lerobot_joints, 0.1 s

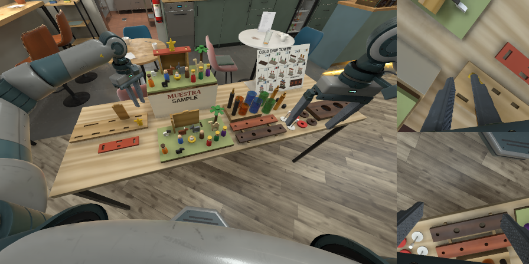R joints 91 65 -74 122 100 -104 59, 479 -352 280, 0 0 -100, 0 100 0, 128. L joints 83 54 -77 97 -93 97 -70, 621 363 192, 0 0 -100, -92 39 0, 27. Torso joints 662. Base. Camera 129 8 639, 60 7 -80, 11 -99 0
{"right_j1.pos": 91.4, "right_j2.pos": 64.8, "right_j3.pos": -73.7, "right_j4.pos": 122.5, "right_j5.pos": 100.1, "right_j6.pos": -104.3, "right_j7.pos": 59.0, "right_grip.pos": 100, "left_j1.pos": 83.0, "left_j2.pos": 53.6, "left_j3.pos": -77.2, "left_j4.pos": 96.7, "left_j5.pos": -93.1, "left_j6.pos": 97.4, "left_j7.pos": -70.5, "left_grip.pos": 21, "t1.pos": 661.8, "forward.pos": 0.0, "left.pos": 0.0, "turn_left.pos": 0.0}

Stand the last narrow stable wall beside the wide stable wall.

{"right_j1.pos": 91.4, "right_j2.pos": 64.8, "right_j3.pos": -73.7, "right_j4.pos": 122.5, "right_j5.pos": 100.1, "right_j6.pos": -104.4, "right_j7.pos": 59.0, "right_grip.pos": 100, "left_j1.pos": 82.3, "left_j2.pos": 56.1, "left_j3.pos": -76.8, "left_j4.pos": 92.4, "left_j5.pos": -94.2, "left_j6.pos": 96.5, "left_j7.pos": -65.3, "left_grip.pos": 21, "t1.pos": 661.8, "forward.pos": 0.0, "left.pos": 0.0, "turn_left.pos": 0.0}
